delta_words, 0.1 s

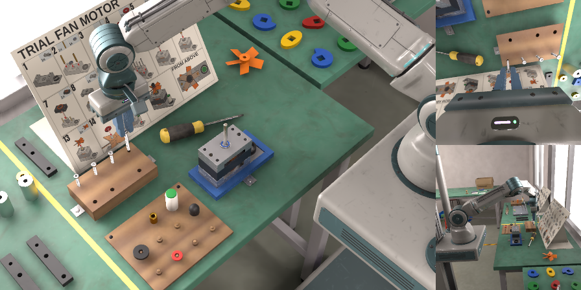R -190 1001 835, -1 100 0, -78 -1 -63, 10. Base. Camera 1117, 0 78 62, 100 0 0

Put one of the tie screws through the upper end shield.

R right 10 up 35 near 2 ccw 1 close 10 B500500500
